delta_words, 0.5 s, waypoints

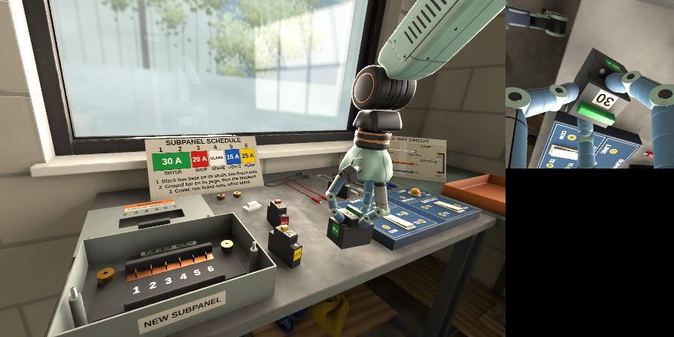R 224 229 425, 0 100 0, -31 0 95, 38, tips 0 -21 142, 28 10 145, -28 10 145. Base. Camera 330, 1 30 95, 100 -5 0

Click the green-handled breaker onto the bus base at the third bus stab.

R left 9 up 39 near 2 ccw 2 close 15t500506497i475492488m526493489
